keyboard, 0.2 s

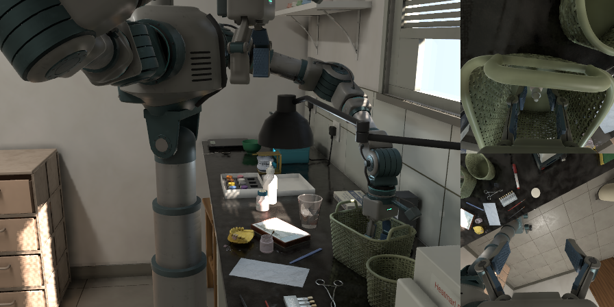R 30 66 686, 0 100 0, -33 0 -94, 96. L 360 515 1065, 0 100 -1, -87 0 -50, 38. Base. Camera 573, 0 25 97, 100 1 0

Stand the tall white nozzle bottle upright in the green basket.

L> r40 w1
